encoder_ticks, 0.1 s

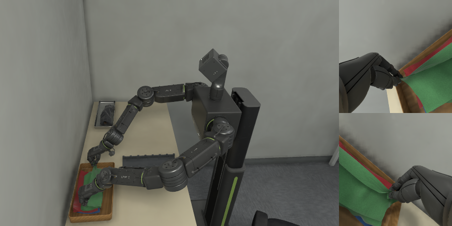R joints 87 5 -117 64 51 -49 86, 663 12 97, 10 1 -99, 99 0 10, 0, tips 12 34 105, 18 44 106, 2 43 106, -11 38 103, -23 40 92. L joints 86 42 -111 76 55 -33 61, 671 250 106, 10 -6 -99, -99 0 -10, 0, tips 12 -39 104, 19 -42 106, 3 -36 104, -11 -38 102, -24 -40 91. Torso joints 734. Base. Camera 479 1065 1069, -16 -84 -52, -99 14 7
3042,2104,715,2773,2632,1492,3026,0,12,34,105,18,44,106,2,43,106,-11,38,103,-23,40,92,3028,2530,788,2915,2671,1668,2736,0,12,-39,104,19,-42,106,3,-36,104,-11,-38,102,-24,-40,91,734,0,0,2048

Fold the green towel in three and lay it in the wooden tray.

3022,2087,711,2721,2638,1517,3007,0,17,65,89,16,26,98,4,35,101,-11,38,102,-23,40,92,3009,2501,787,2860,2684,1691,2720,0,16,-62,92,15,-25,97,4,-34,102,-11,-38,102,-24,-40,91,735,0,0,2048
